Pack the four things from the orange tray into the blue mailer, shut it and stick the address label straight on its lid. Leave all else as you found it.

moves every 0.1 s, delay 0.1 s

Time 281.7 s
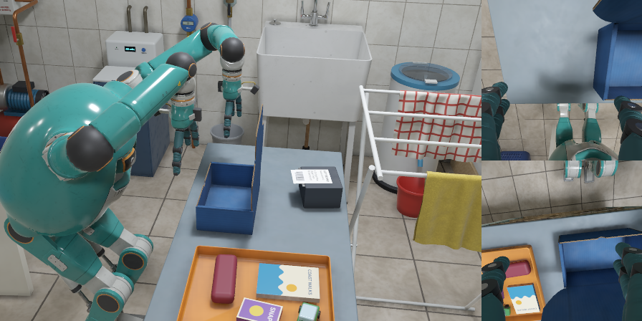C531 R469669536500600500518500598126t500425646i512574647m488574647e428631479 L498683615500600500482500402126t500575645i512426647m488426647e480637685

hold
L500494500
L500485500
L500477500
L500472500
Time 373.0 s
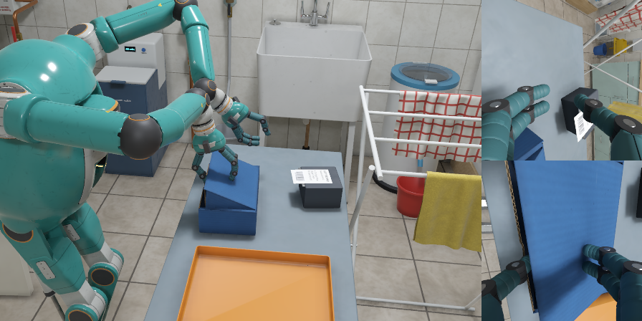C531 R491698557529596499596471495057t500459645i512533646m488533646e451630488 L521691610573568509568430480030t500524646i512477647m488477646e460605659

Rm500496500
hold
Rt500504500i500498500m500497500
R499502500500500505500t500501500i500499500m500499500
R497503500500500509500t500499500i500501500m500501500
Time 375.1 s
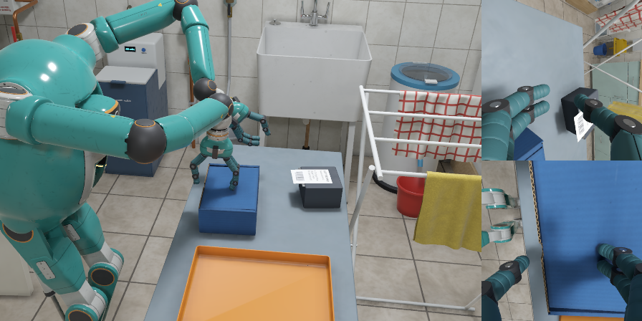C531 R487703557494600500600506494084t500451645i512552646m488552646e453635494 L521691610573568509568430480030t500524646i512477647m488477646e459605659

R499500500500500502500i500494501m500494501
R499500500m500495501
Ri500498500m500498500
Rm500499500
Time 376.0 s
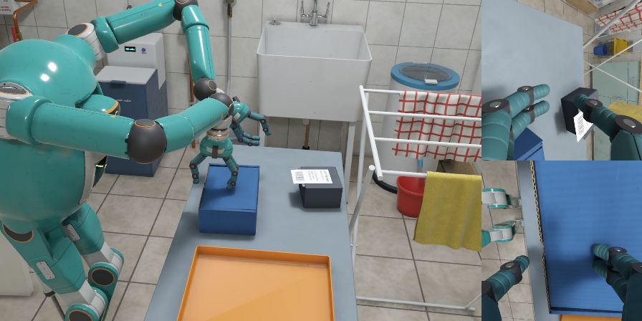C531 R486700557492600500600508494074t500453645i512544647m488544647e453633493 L522691608572569509569430481030t500524646i512477647m488477646e461606657

R514484467500500499500t500503500i500495500m500495500 L518506470495497505500
R519494454500500498500t500504500i500495500m500495500 L521506465495497506500e510508470
R520498450500500498500t500505500i500495500m500495500 L522506463495497505500e509509467
R520499450500500498500t500505500i500495500m500495500 L522505463494497505500e508512467
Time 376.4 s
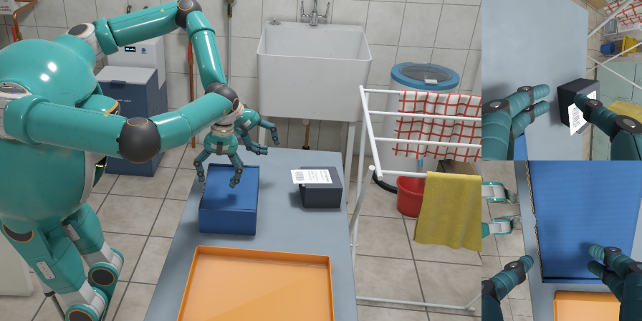C531 R492694542494600500600506494064t500457645i512539647m488539647e449631482 L530694595567574507574434488030t500524646i512477647m488477646e465609644

R520500450500501498500t500505500i500495500m500495500 L521507464494497506500
R520501451500501498500t500505500i500495500m500495500 L521507466494497505500
R520501452500500498500t500505500i500495500m500495500 L520506468495497504500
R516501459500500498500t500505500i500495500m500495500e492497486 L516504474496498504500
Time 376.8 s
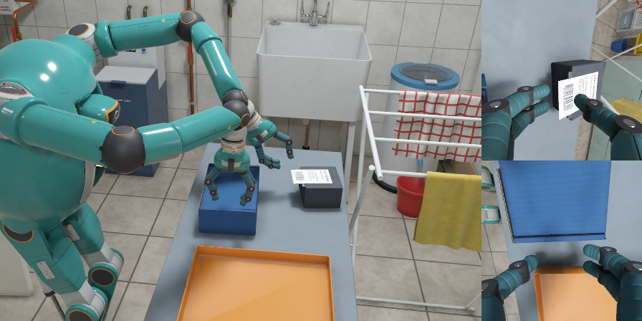C531 R501694520497600500600503493052t500463645i512533647m488533647e444631473 L540697579560580503580440498030t500524646i512477647m488477646e467617630

R512500469t500505500i500495500m500495500 L511503481497499503500
R508499482t500505500i500495500m500495500 L507502489498499501500
R503501493t500505500i500495500m500495500
Rt500505500i500495500m500495500
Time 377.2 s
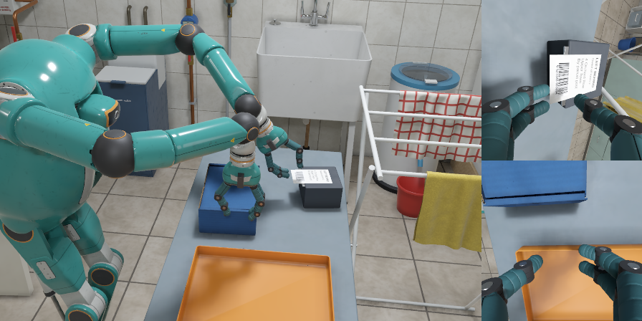C531 R505694509498600501600502493041t500469645i512527647m488527647e443630471 L544698572557582502582443501030t500524646i512477647m488477646e467621624

Rt500505500i500495500m500495500
Rt500505500i500495500m500495500
Rt500505500i500495500m500495500
Rt500505500i500495500m500495500
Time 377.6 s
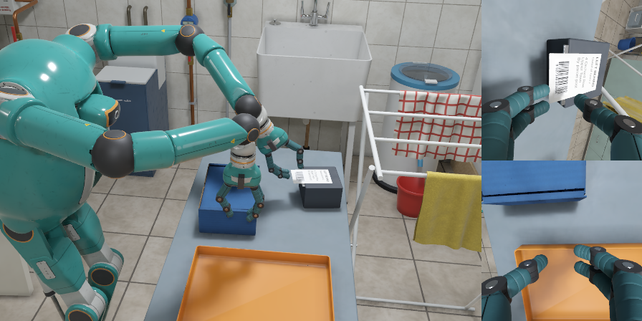C531 R505694509498600500600502493029t500475645i512521647m488522647e443630471 L544698572558582502582442501030t500524646i512477647m488477646e467621625

Rt500505500i500495500m500495500
Rt500505500i500495500m500495500
Rt500505500i500495500m500495500
Rt500505500i500495500m500495500
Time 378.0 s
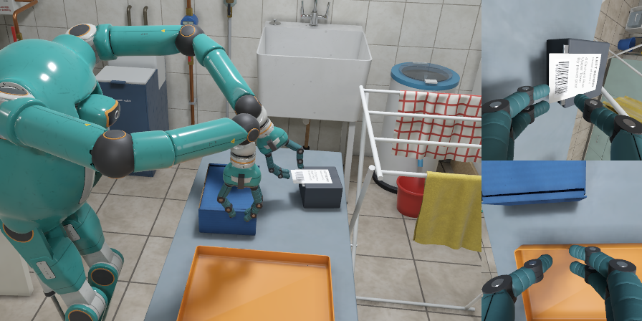C531 R505694509498600500600502493017t500481645i512516647m488516647e443630471 L544698572558582502582442501030t500524646i512477647m488477646e467621625

Rt500505500i500495500m500494500
Rt500505500i500494500m500494500
Rt500505500i500494500m500494500
Rt500505500i500494500m500494500
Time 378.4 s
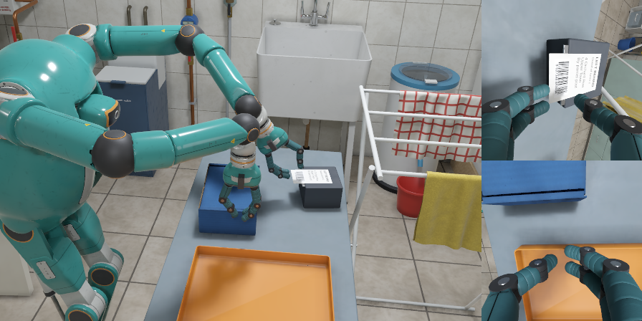C531 R505694509498600500600502493005t500488645i512510647m488509647e443630471 L544698572558582502582442501030t500524646i512477647m488477646e467621625

Rt500505500i500495500 L500501500t500495500i500504500m500504500
Rt500505500 L500506504500500495500t500494500i500505500m500505500
Rt500502499i500497499m500497499 L499512507500500491500t500494500i500505500
Rt500505498i500495498m500495498 L498515509500499489500t500494500i500505500m500505500
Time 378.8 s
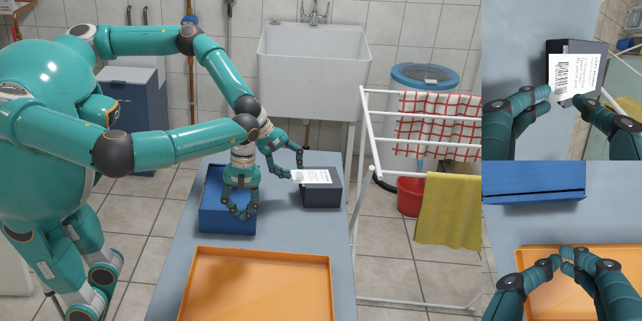C531 R505694509498600500600502493000t500493646i512504647m488505647e443630471 L544699573561579502579439501022t500519646i512481647m488481647e467622626

Rt500507497i500494497m500494497 L498514509500499489500t500494500i500505500m500505500
Rt500509496i500493497m500493497 L502510505500500493500t500494500i500505500m500505500
Rt500502499i500498499m500498499 L506505502t500494500i500505500m500505500
Rt500501500i500499500m500499500 L507501500t500494500i500505500m500505500
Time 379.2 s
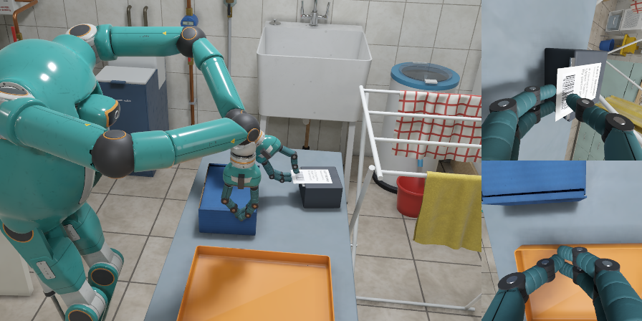C531 R505694509498600500600502493000t500495645i512503646m488503646e443630471 L545704576571571502571429502009t500512646i512486647m488486647e468624627

L505501500t500494500i500505500m500505500
Ri500499499 L503501500i500505500m500505500
Rt500501499i500499499m500499499 Lt500500499i500503500m500505500
Lt500497498i500503498m500503498
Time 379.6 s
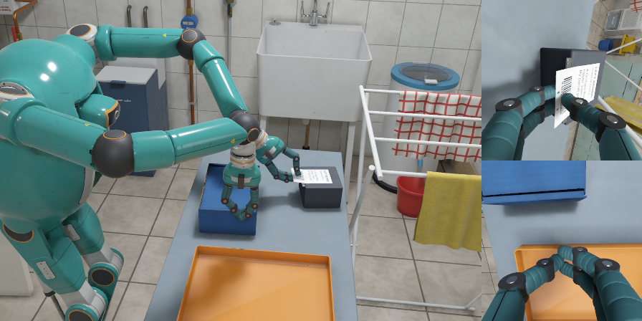C531 R505694509498600500600502493000t500494645i512503646m488503647e443630471 L546704576571571502571429502000t500507646i512490647m488490647e468625626

Lt500493496i500505497m500504497
Rt500502499i500498499m500498499 Lt500489495i500507497m500506497
L501499500
L502494500
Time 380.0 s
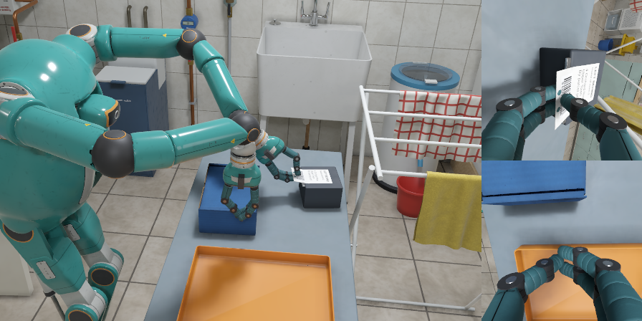C531 R505694509498600500600502493000t500494645i512503646m488503646e443630471 L546704576571571502571429502000t500506645i512491646m488491646e468625626

L503487500e500489499
L505481500
L505478500i500506497
L506476501
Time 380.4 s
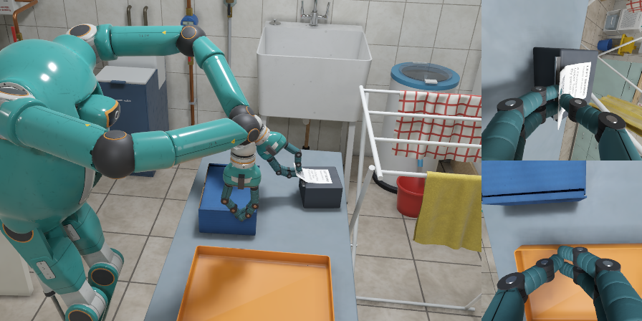C531 R505694509498600500600502493000t500494645i512503646m488503646e443630470 L548698576571571502571429502000t500505644i512492646m488492646e468620627

L505475500
L503472500
L498473498500500499500
L483481493500501497500
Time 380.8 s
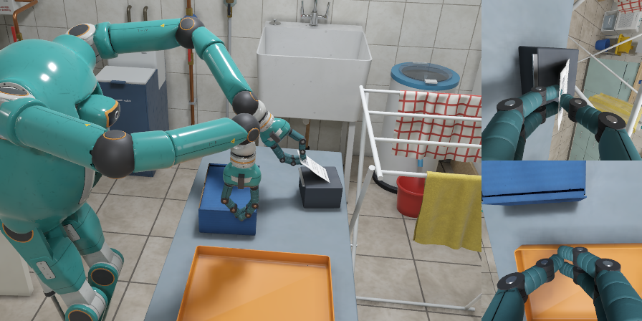C531 R505694509498600500600502493000t500494645i512503646m488503646e443630470 L550687576571571502571429502000t500505644i512492646m488492646e467614628

L467491490500502495500e496481504
L459498488500502495500e496483502
L459500488500501495500
L458503488500501495500
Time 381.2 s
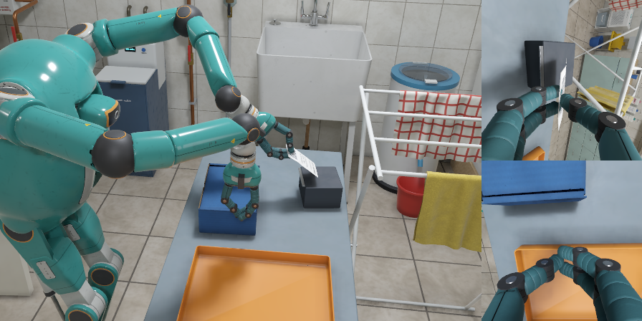C531 R505694509498600500600502493000t500494645i512503646m488503646e443630471 L536683572575566500566425500000t500505644i512492646m488492646e465607630

L458501487500502495500
L458501487500502495500e498495490
L458502487500502495500e498496486
L458502488500501495500e499498484
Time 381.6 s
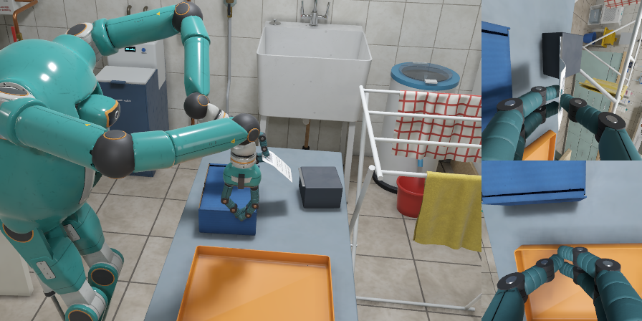C531 R505694509498600500600502493000t500494645i512503646m488503646e443630471 L518684567581559498559419499000t500505644i512492646m488492646e464605626

L459502488500501495500e499501481
L460501488500502495500t500493497m500506497e498502478
L461500488500502495500
L467502491500501497500
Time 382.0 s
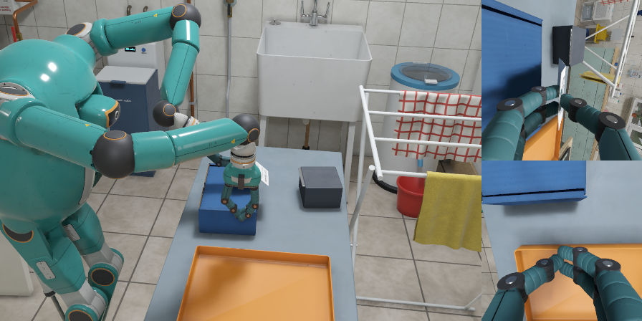C531 R505694509498600500600502493000t500494645i512503646m488503646e443630470 L500684562585553496553415497000t500505645i512492646m488492646e464606618

L477502493500500498500
L488501496
hold
hold
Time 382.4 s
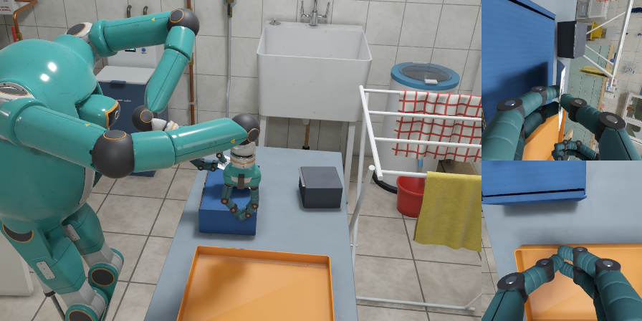C531 R505694509498600500600502493000t500494645i512503646m488503646e443630470 L491684559586550495550414497000t500505645i512492646m488492646e463607614

hold
R501500511 L499510504501501502500
R502500523 L497520508501502504500
R503500533 L496522507500501506500e503509504
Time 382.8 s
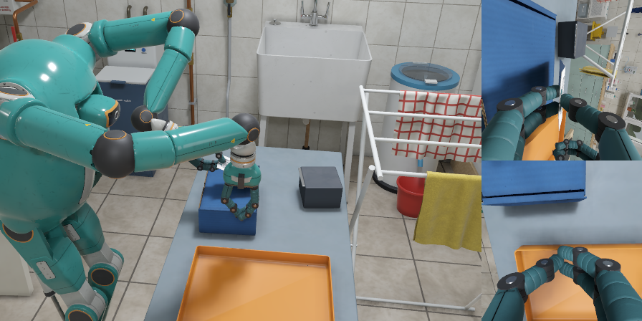C531 R505694512498600500600502493000t500494645i512503646m488503646e445630473 L491687560585552495552415496000t500505645i512492646m488492646e464609615

R503500538 L497520502500500507500
R502500539 L497517500500500507500
R502500537500499500500 L497513499500500506500
R502499531 L498507500
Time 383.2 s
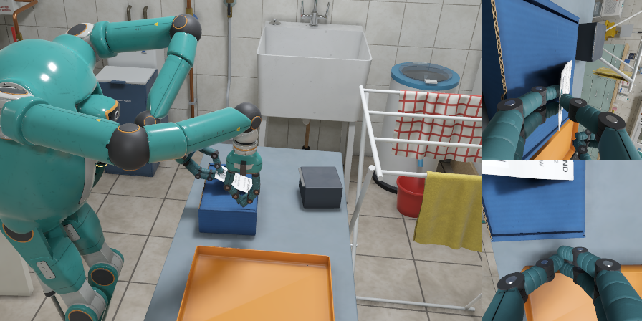C531 R507694528498600500600502493000t500494645i512503646m488503646e450631484 L490695561580560495560420496000t500505645i512492646m488492646e465613616

R502500522
R501500511e503496509
R500500504e501496503
hold
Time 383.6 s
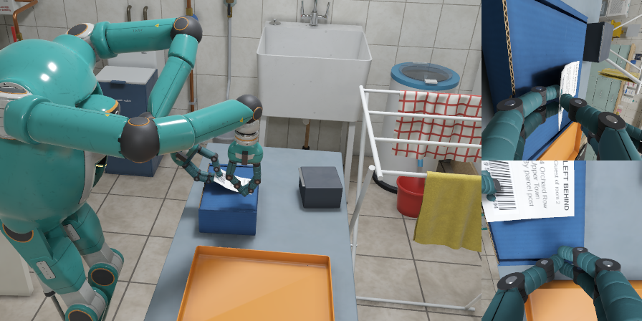C531 R508694536498600500600502494000t500494645i512503646m488503646e451630489 L489697561579561495561421496000t500505645i512492646m488492646e465613616

hold
R501500511 L500500500
R502501522
R502501533
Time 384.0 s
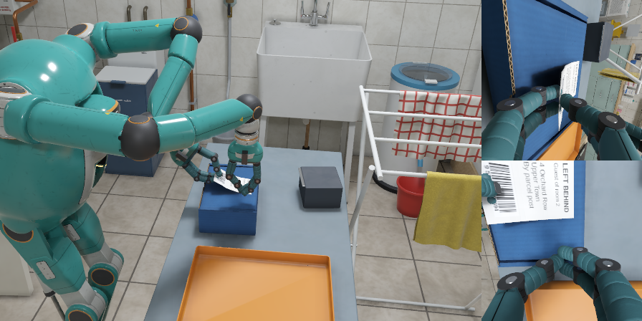C531 R508694539498600500600502494000t500494645i512503646m488503646e453631492 L489697561579561495561421496000t500505645i512492646m488492646e465613616

R502501536
R502505534
R501509528
R501511517
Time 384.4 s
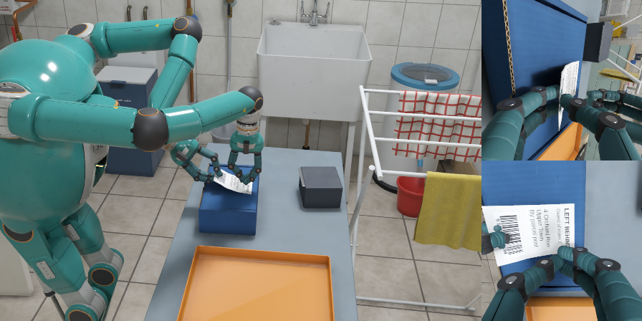C531 R509696553498600500600502494000t500494645i512503646m488503646e455633505 L489697561579561495561421496000t500505645i512492646m488492646e465613616

R501510508
R500510503
R500510503
R500509502
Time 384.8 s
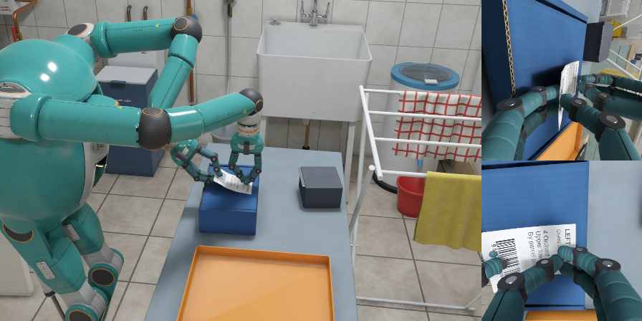C531 R509700557498600500600502494000t500494645i512503646m488503646e455635508 L489697561579561495561421496000t500505645i512492646m488492646e465613616

R500508501
R500508500
R500509500
Rt500504499i500497499m500497499
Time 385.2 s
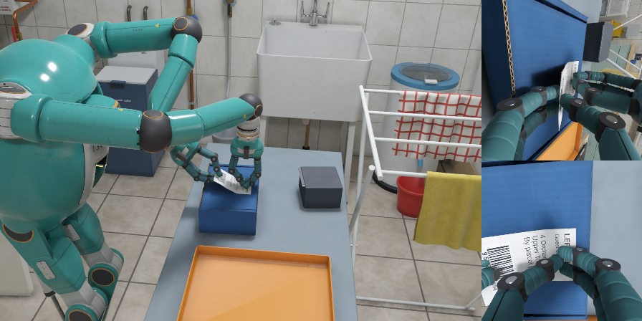C531 R509703557499600500600501494000t500494645i512503646m488503646e455637508 L489697561579561495561421496000t500505645i512492646m488492646e465613616

Rt500507497i500495498m500495498
Rt500509496i500494497m500494497
Rm500494498
hold
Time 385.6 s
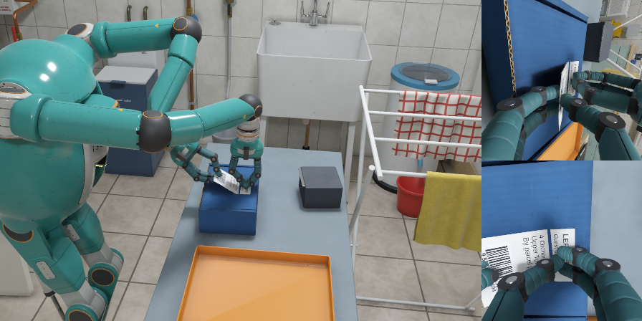C531 R509703557499600500600501494000t500495644i512502645m488502645e455637508 L489697561579561495561421496000t500505645i512492646m488492646e465613616

hold
Lt500496499i500503499m500503499
Lt500501500i500501500m500501500
Lt500502500i500498500m500498500
Lt500503500i500497500m500497500
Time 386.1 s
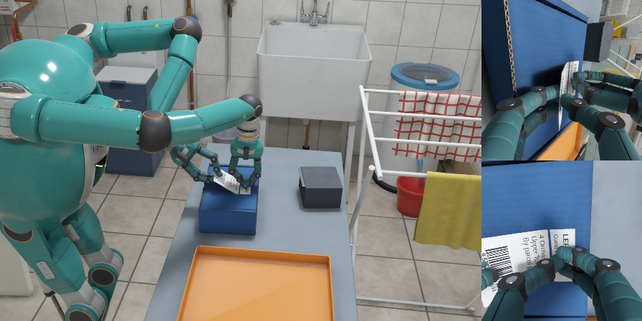C531 R509703557499600500600501494000t500495644i512502645m488502645e455637508 L489697561579561495561421496000t500506645i512491646m488492646e465613616

Lt500504500i500496500m500495500
Lt500507500i500495500m500494500
Lt500506500i500496500m500493500
Li500497500m500494500
